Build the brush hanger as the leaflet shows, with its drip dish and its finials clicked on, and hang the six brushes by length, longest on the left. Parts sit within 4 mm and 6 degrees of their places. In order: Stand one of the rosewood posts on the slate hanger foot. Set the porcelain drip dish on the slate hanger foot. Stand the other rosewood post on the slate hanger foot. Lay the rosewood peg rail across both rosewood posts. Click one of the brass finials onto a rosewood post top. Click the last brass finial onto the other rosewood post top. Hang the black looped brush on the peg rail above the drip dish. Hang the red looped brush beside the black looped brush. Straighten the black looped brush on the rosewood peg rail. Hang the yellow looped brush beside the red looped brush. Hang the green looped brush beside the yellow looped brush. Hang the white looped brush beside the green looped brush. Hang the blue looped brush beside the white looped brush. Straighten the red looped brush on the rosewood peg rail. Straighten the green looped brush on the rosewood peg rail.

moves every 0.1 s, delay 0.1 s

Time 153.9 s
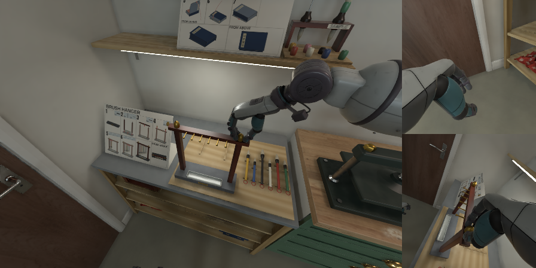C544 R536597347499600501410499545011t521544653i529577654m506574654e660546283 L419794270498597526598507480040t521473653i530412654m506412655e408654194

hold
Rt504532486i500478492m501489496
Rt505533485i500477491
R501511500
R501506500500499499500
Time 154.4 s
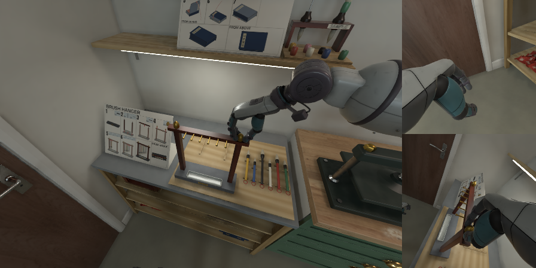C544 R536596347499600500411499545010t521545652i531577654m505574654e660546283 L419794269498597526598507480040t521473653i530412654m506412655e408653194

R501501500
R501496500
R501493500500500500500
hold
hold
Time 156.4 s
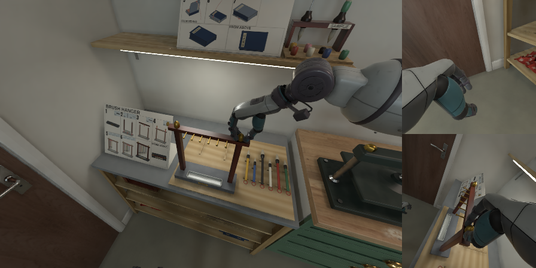C544 R536596346500600500410500544011t521545652i530578655m505575655e660546282 L419794269498597526598507480040t521473653i530412654m506412655e407653193

Rt500499500i500501500m500501500
hold
Rm500501500
Rt500500499i500500499m500501500
Rt500498500i500502500m500503500
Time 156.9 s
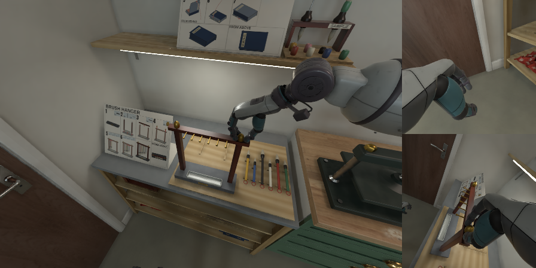C544 R536596346500600500410500544015t521543653i530580655m504577655e660546282 L419794269498597526598507480040t521473653i530412654m506412655e407653193

Rt500491500i500507500m501507499
Rt501489501i499507500m501508499
Rt501493501i499504500m501504500
Ri500499500
R499499501i500497500
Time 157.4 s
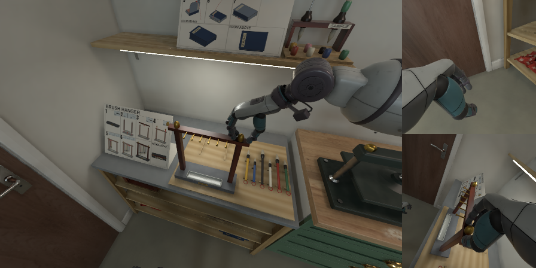C544 R536596346500600500410500544032t521533653i530586655m505584654e660546282 L419794269498597526598507480040t521473653i530412654m506412655e407653193

R499498501i500496500m500499500
R498497501
R499497501
hold
hold
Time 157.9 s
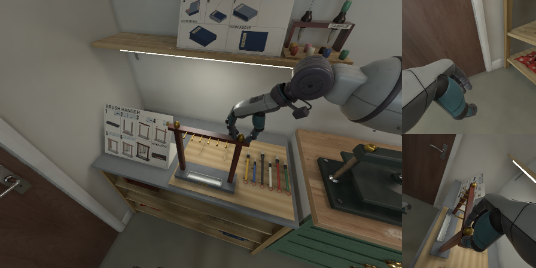C544 R535595347500600500410500544029t521533653i530583655m505583654e659546283 L419794269498597526598507480040t521473653i530412654m506412655e407653193

R500500500t500502500i500498500m500498500
Rt500506500i500494500m500495500
Rt500509500i500491500m500492500
Rt500505500i500494500m500490500
Rm500495500
Rt500502499i500497499m501500500
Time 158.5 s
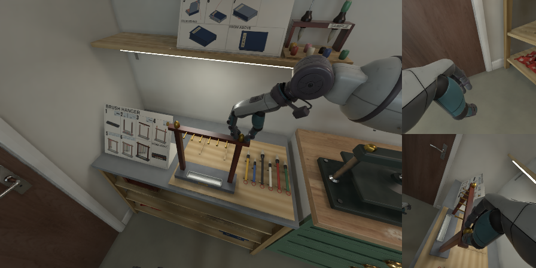C544 R535594347500600500410500544016t521538654i530576655m505574655e659546283 L419794269498597526598507480040t521473653i530412654m506412655e407653193

Rt501516495i500489496m501498498
Rt503526491i500483494m501494497
Rt503526491i500483494m500493496
Rt504525491i499483494m500492496
R500501500
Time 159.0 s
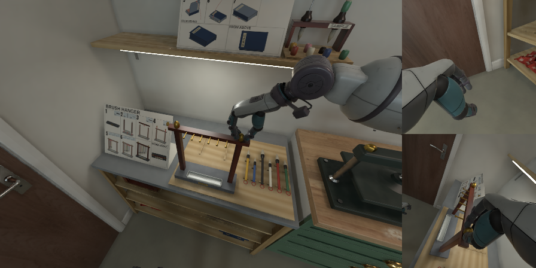C544 R535594347500600500410500544011t521542653i531573654m506574654e659546283 L419794269498597526598507480040t521473653i530412654m506412655e407653193

R500505500
R500509500
R500513500t504526490i499483493m501492497
R500516500t505529489i499481493m501491497
Rt504531488i499480492
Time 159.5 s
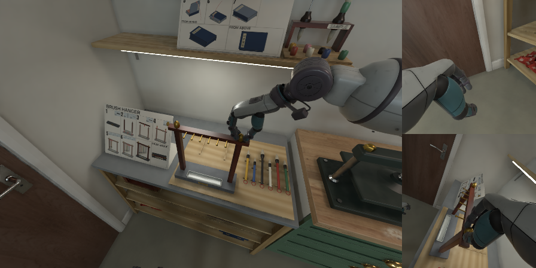C544 R535595348499600501410499544011t521542653i531573654m506573653e659547284 L419794270498597526598507480040t521473653i530412654m506412655e408654194

Rt505532487i499479492
R502515501m501491496
Ri498480492
hold
R501510500
R500505501
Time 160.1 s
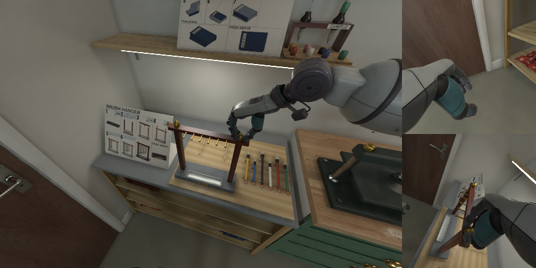C544 R535595347499600501410499544010t521543652i532572654m506574653e659547284 L419794269498597526598507480040t521473653i530412654m506412655e408653194

R500500501e499496501
R500497501
R500496500t504530488i497481492
Rt504525490i497483493m500491496
Rt504527489i498482492m500490496
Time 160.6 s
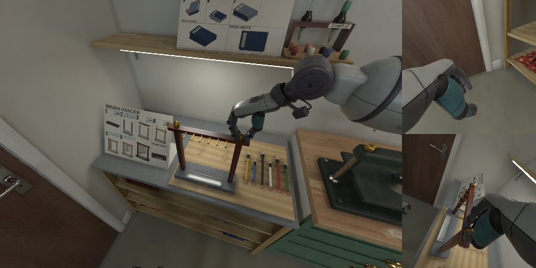C544 R535594347500600500410500544010t520544652i531572654m506575654e659546283 L419794269498597526598507480040t521473653i530412654m506412655e407653193

Rt505527490i499482493
Rt504526490
R500502501i498484493
R500505500t503523491i498487495m502487495
R501507499t502512497i499494498m501494498
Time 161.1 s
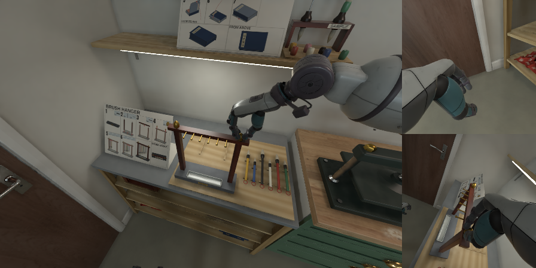C544 R535594347500600500410499544005t521546652i531568653m504575654e659546283 L419794270498597526598507480040t521473653i530412654m506412655e407653193

Rt501500500i501500500m501500500
Ri500501500m500501500
Rt500499500m500501500
Ri500502500m500501500
R500505500t500500499m500501500
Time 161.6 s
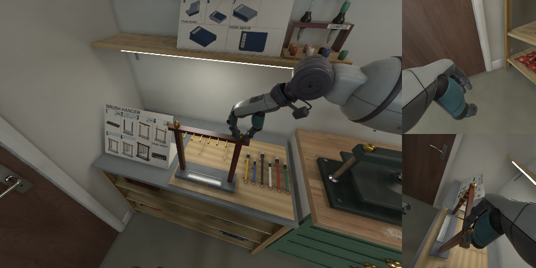C544 R535595347500600501410499544009t521543652i531569653m504577655e659546283 L419794269498597526598507480040t521473653i530412654m506412655e407654194

Rt500496500i500507501m500505500
Rt501490500i500513501m501509500
Rt501488501i499515502m501509500
Rt501492501i498509501m501504500
Rt500498501i498502501m501499500
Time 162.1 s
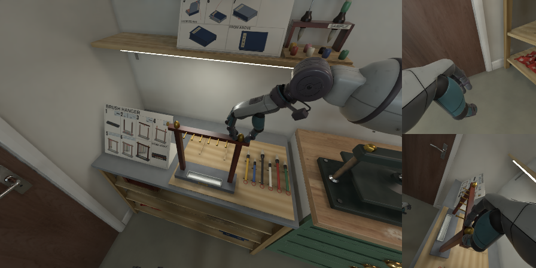C544 R535596347500600500410500544032t521533653i531584654m505586655e659546283 L419794269498597526598507480040t521473653i530412654m506412655e407653193

Rm500497500
hold
hold
R500493500m500499500
R500485500
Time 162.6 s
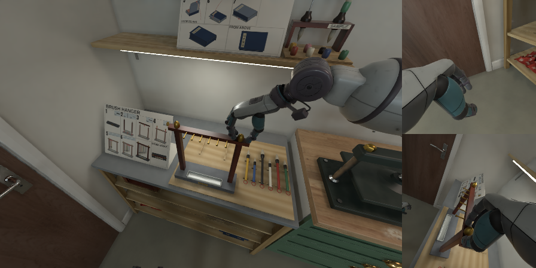C544 R535595347500600500410500544031t521533654i530583655m505584655e659546283 L419794269498597526598507480040t521473653i530412654m506412655e407653193

R500480500
R500480500
R500480500
R500482501
R500489501
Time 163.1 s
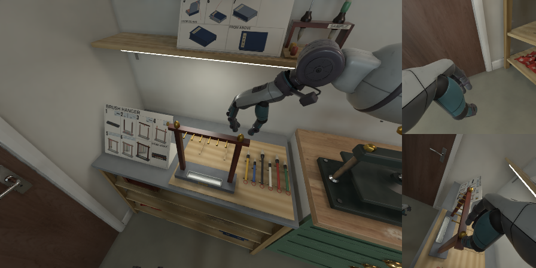C544 R535585347500600500410500544031t521532654i530583655m506583654e659543284 L419794269498597526598507480040t521473653i530412654m506412655e407653193

hold
R500500500
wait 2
B499503498
B497508495
B495514491
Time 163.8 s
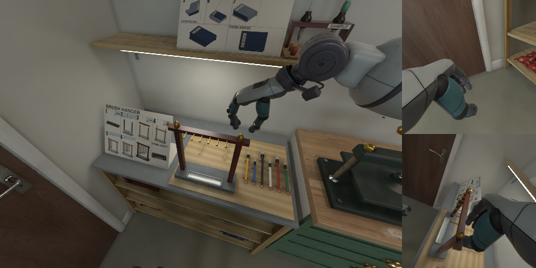C544 R535584347500600500410500544031t521532654i530583655m506583654e658543283 L418794269498597526598507480040t521473653i530412654m506412655e406653193

B492519488
B490524485
B489529482
B488532480
B486535478
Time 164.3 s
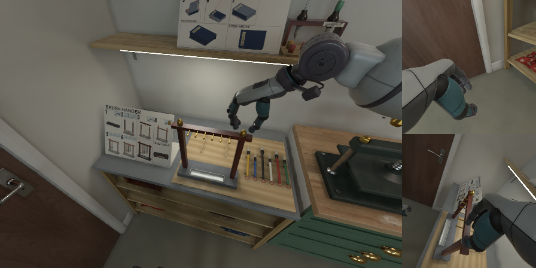C544 R535583347500600500410500544031t521532654i530583655m506583654e657543282 L419794269498597526598507480040t521473653i530412654m506412655e405653193

B485537477
B485538476
B486538476
B486538476
B486536477
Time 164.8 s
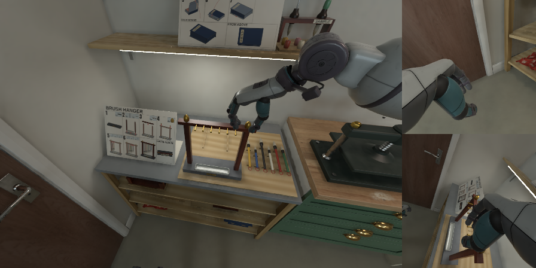C544 R535583347500600500410500544031t521532654i530583655m506583654e657543282 L419794270498597526598507480040t521473653i530412654m506412655e405654194

B487534479
B488530481
R501500500 B490526483
B492521486
B494517490
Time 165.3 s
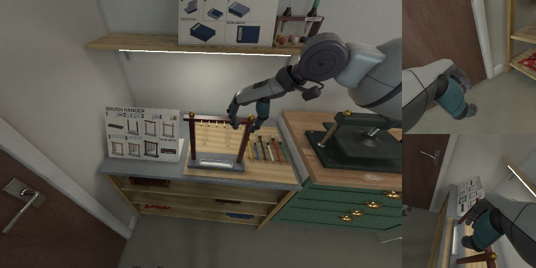C544 R535583347500600500410500544031t521532654i530583655m506583654e659543283 L419794270498597526598507480040t521473653i530412654m506412655e407653194

B495511493
B497505497
hold
hold
hold
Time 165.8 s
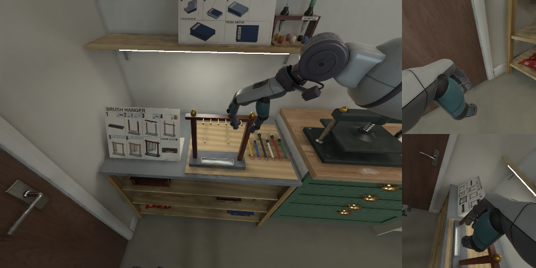C544 R535583347500600500410500544031t521532654i530583655m506583654e659543284 L419794270498597526598507480040t521473653i530412654m506412655e408653194

hold
hold
hold
hold
hold
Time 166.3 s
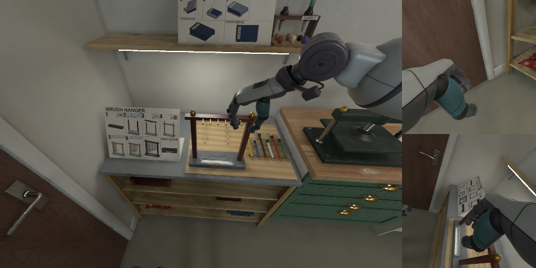C544 R535583347500600500410500544031t521532654i530583655m506583654e659543284 L419794269498597526598507480040t521473653i530412654m506412655e408653193

hold
hold
R509510500500499500500t500504500i500496500m500497500
R519521501500498500500t500506500i500493500m500495500
R530533503499497501500m500495500
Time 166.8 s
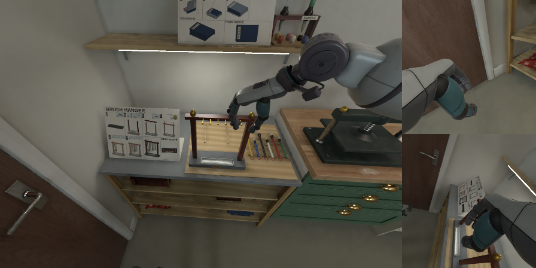C544 R538586347500600500410500543027t521534654i530582655m506582655e661544280 L419794269498597526598507480040t521473653i530412654m506412655e408653193

R536540504499496501500t500504499i500496499m500499500
R539545505498495500500t501510497i500493498m500497499
R539547507498494500500t500501500i501500500m500499500
R538547511497493499500i500502500e504507489
R538548514496493499500
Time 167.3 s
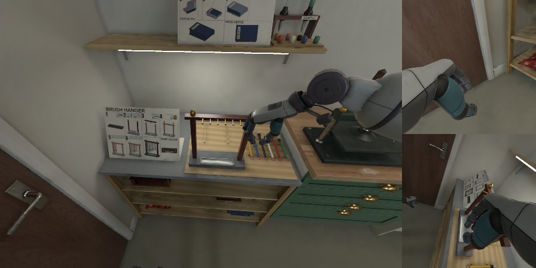C544 R556608350499600497406500535013t522542652i530574654m506577654e665550270 L419794269498597526598507480040t521473653i530412654m506412655e407653193

R537547518496493499500
R536547522496493499500
R534545527497493499500
R531543531498493500500
R530540536499494501500
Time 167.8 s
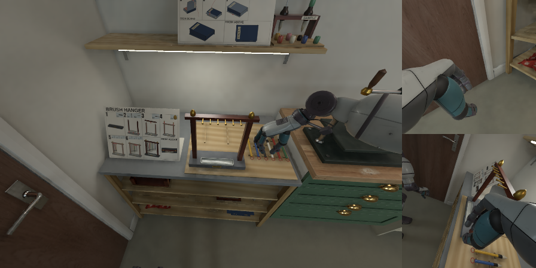C544 R575632361501600491403503523017t522540653i530577654m506578654e662558275 L419794269498597526598507480040t521473653i530412654m506412655e407653193

R528537541501494502500e485515526
R527533545503495503500e483516528
R525531547505495504500e480519529
R522530548506496505500e478522529
R519527549508496506500e476523528
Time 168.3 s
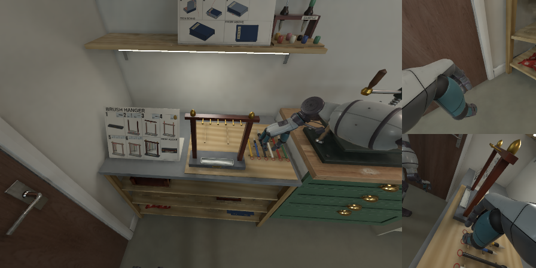C544 R588650384494600494401495512017t522540653i530577654m506578654e653568289 L419794269498597526598507480040t521473653i530412654m506412655e407653193

R515529543508496506500e475525526
R511529534508497505500e477524522
R506530521506498503500e481520515
R503528509503499501500
R501517502
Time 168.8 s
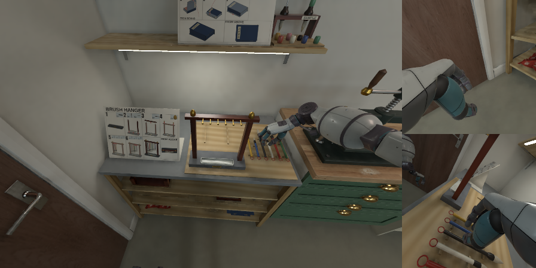C544 R594665402484599504401484506017t522540653i530577654m506578654e641579299 L419794269498597526598507480040t521473653i530412654m506412655e407654193

R500506501501500500500
hold
hold
R499509501
R498518502
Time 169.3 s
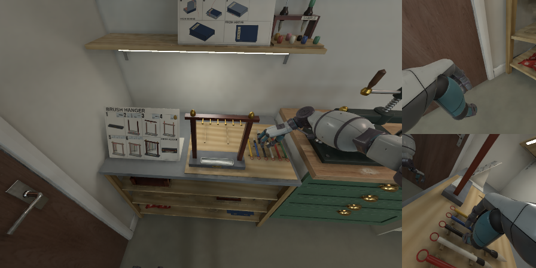C544 R594668402484599505401484505017t522540653i530577654m506578654e640581300 L419794270498597526598507480040t521473653i530412654m506412655e408654194

R498522501
R500517501
R501510500
hold
hold
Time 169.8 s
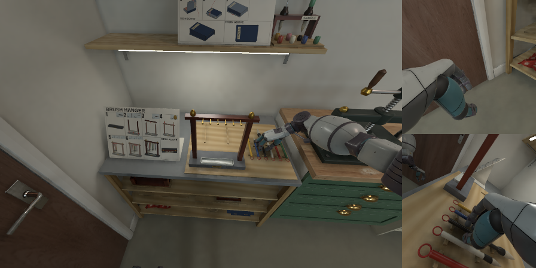C544 R594676403484599504401484505017t522540653i530577654m506578654e637585301 L419794269498597526598507480040t521473653i530412654m506412655e407654194

Rt500502500m500498500
Rt500505500i500497501m500495500
Rt500505500m500495500
R500500500500499500500t500505500i500495500m500495500
Rt499500500i500493500m500499500
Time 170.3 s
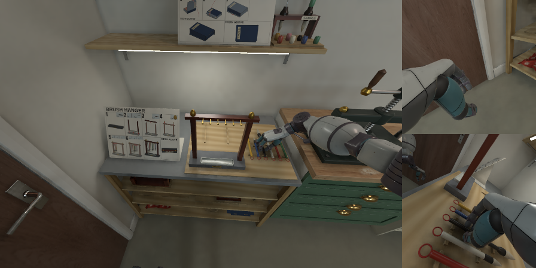C544 R594676403484599504401484505011t522543654i530575655m505574655e637585301 L419794269498597526598507480040t521473653i530412654m506412655e408654194

Ri500496500
Rt500507498i500496499m500498499
Rt501514496i500495497m501496498
Rt502517495i500492496m501495498
hold
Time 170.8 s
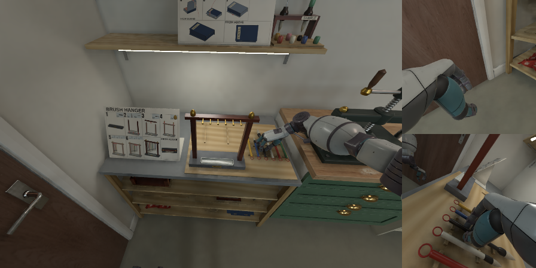C544 R594676403484599504401484505008t521544653i530572655m506572654e637585302 L419794269498597526598507480040t521473653i530412654m506412655e408654194

Ri500491497m500494498
hold
hold
R500488500500501500500
R500475499500504502500e514486492
R500464495500511506500e526483478
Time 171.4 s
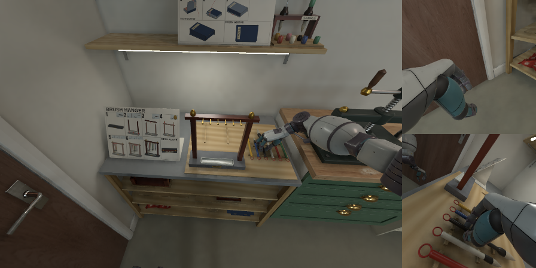C544 R593673403484599505401484506007t522545653i530572655m506572655e640582300 L419794269498597526598507480040t521473653i530412654m506412655e407653193

R499465488500519510500e534486464
R498466482500524511500e539486452
R495467479501525511500e538483448
R491470476502525510500e535481448
R488474474502525510500e531480449
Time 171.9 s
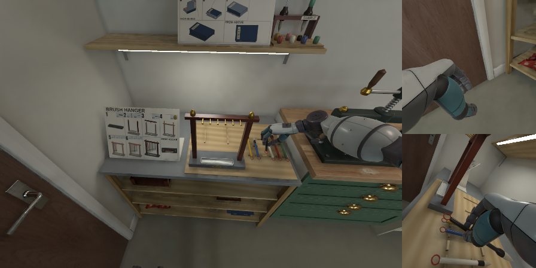C544 R591656396472595513413470539007t522545653i530572655m506572655e658573278 L419794270498597526598507480040t521473653i530412654m506412655e407654194

R486475474503524509500
R484478473505523509500
R481480473506522509500
R480483473506521510500
R481486476506518509500
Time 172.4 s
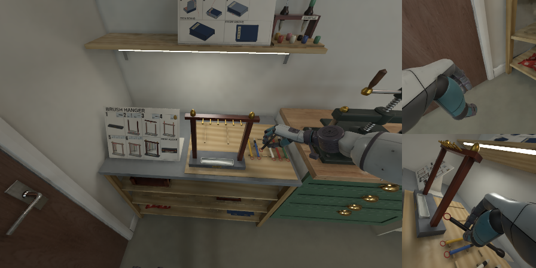C544 R583643383467589531442455568007t522545653i530572655m506572655e668564256 L419794269498597526598507480040t521473653i530412654m506412655e407653193

R483489480505515507500e505504475
R482490483505514507500e503507481
R479489483507515508500e501509485
R477492479507515509500
R473489478509516511500
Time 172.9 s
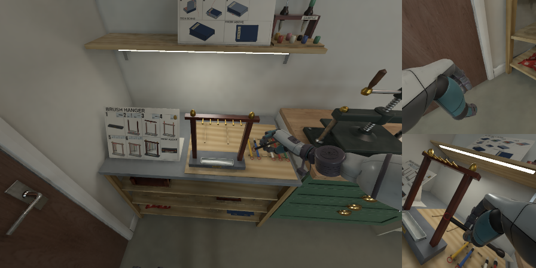C544 R574637373466580549470441575007t522545653i530572655m506572655e670566246 L419794269498597526598507480040t521473653i530412654m506412655e407653193

R469492477509517512500
R466493477510518513500
R464492478511518514500
R462494479512518516500
R459494480512517517500
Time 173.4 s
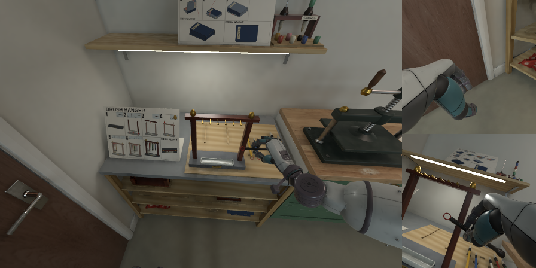C544 R559631362468562571508427568007t522545653i530572655m506572655e665585247 L419794269498597526598507480040t521473653i530412654m506412655e407654193

R458495482512517518500
R457496484511517519500
R457497487511516519500e443581505
R457497490511516519500e436577505
R456497492511515520500e428573504
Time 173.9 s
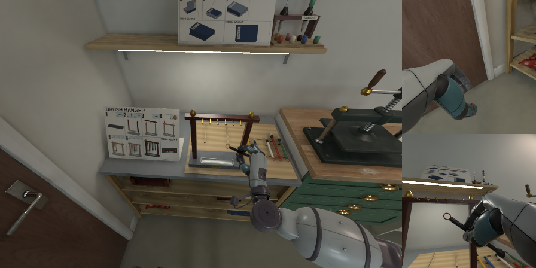C544 R539627354475537590551426544007t522545653i530572655m506572655e640624248 L419794269498597526598507480040t521473653i530412654m506412655e407653193

R455497494511515521500e421567503
R455497496510515521500e416559504
R456496499510515522500e413550506
R457496502509515523500e412541508
R459496506508515523500e412532510
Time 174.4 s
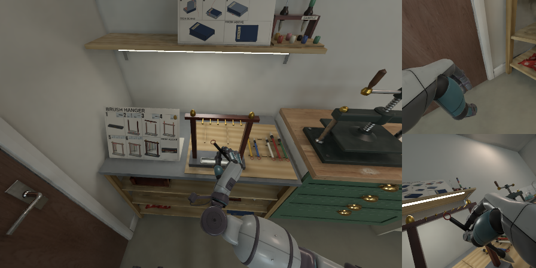C544 R518625352491513599584448515007t522545653i530572655m506572655e599653250 L419794269498597526598507480040t521473653i530412654m506412655e407653193

R461495510507515523500e413524512
R464496513507515522500
R470495518506515522500
R476495522504515521500
R486496525502512516500e437498511
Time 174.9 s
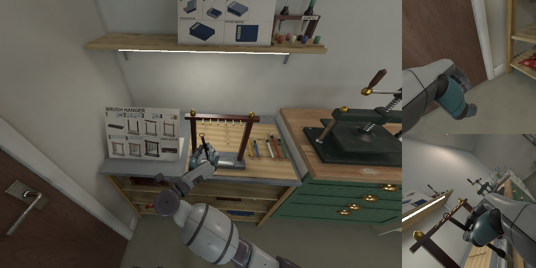C544 R502622358515502599598486485007t522545653i530572655m506572655e556660256 L419794269498597526598507480040t521473653i530412654m506412655e408653193

R493498525501508511500e452497503
R499500516500504505500e473498499
R501500506
hold
hold
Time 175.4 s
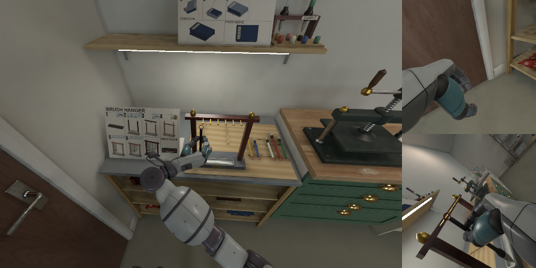C544 R500622366526504597597499474007t522545653i530572655m506572655e543659257 L419794269498597526598507480040t521473653i530412654m506412655e408654193

R502499502499495499500
R505499505499492498500
R507499508499491498500
R506499511499493498500
R503499514499496499500
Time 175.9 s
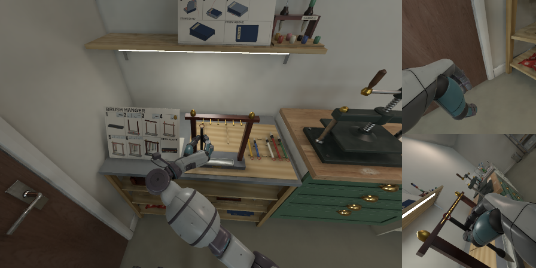C544 R501621369516504599599497484007t522545653i530572655m506572655e550660257 L419794269498597526598507480040t521473653i530412654m506412655e407653193

R501500515
R500503512
R500506507t502511497i499493498m500496498
R501504503t500504499i500498499m500499499
R502501501t500499500i500501500m500501500
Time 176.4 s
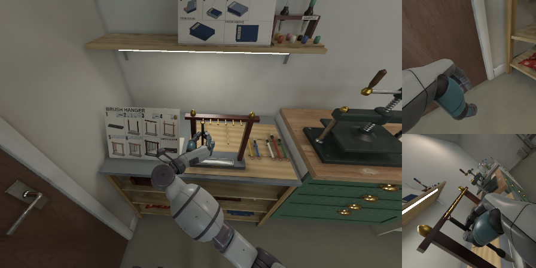C544 R502623374514505599599496486007t522544653i530572655m506572654e550659259 L419794269498597526598507480040t521473653i530412654m506412655e408653193

hold
Rt500499500i500501500m500501500
Ri500501500m500501500
Rt500498500i500503500m500503500
Rt500497500i500502500
hold
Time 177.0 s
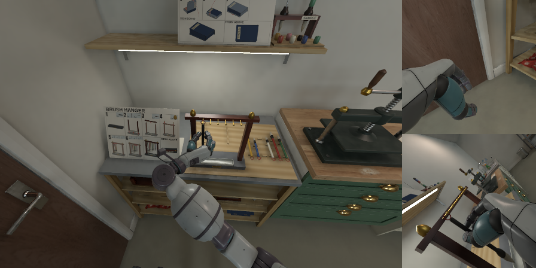C544 R502623375514505599599496486013t522542654i530575655m506575655e550659259 L419794269498597526598507480040t521473653i530412654m506412655e407653193

Rt500498500i500501500m500502500
hold
hold
hold
hold
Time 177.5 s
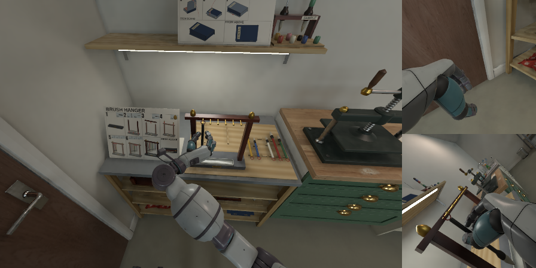C544 R502623375514505599599496486018t522539654i530577655m506577655e550659259 L419794269498597526598507480040t521473653i530412654m506412655e407654193

R499500487e505502495
R499500475500499499500
R505502470499494492500
R512504473497489483500
R520508477496487478500e568498483
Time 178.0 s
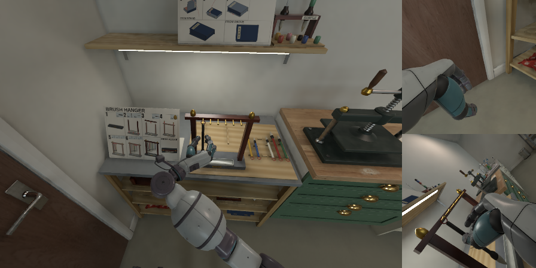C544 R503623365509506599599489492018t522539654i530577655m506577655e562661252 L419794269498597526598507480040t521473653i530412654m506412655e408653193

R526509481495487476500e575492486
R529511484494488475500e578486486
R531511486494488475500e578480487
R532510488494488475500e577474489
R533510489493488475500e576468490
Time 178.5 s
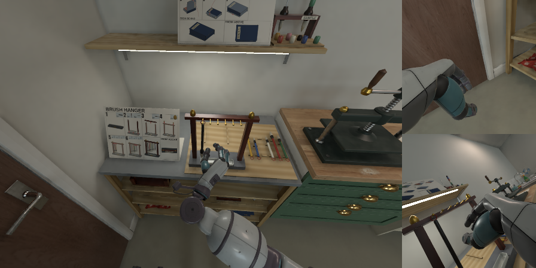C544 R516628356491516598584448516018t522539654i530577655m506577655e601653245 L419794269498597526598507480040t521473653i530412654m506412655e407654193

R533509492493488475500e573462493
R533508495493488475500e570457496
R533508498493488475500e567452498
R533507500493488475500e563447500
R534505503493488475500e559441502
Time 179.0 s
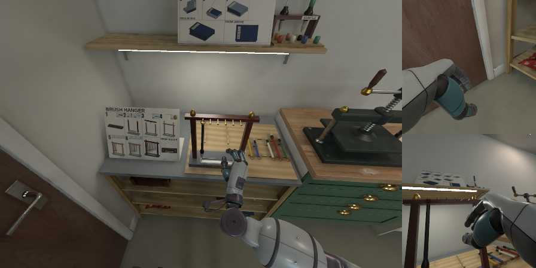C544 R532633353482534592547421539018t522539654i530577655m506577655e636630244 L419794269498597526598507480040t521473653i530412654m506412655e407653193

R535505506493488476500
R535504510492487476500
R535505513492487476500
R537503516492486477500
R538503518491486478500
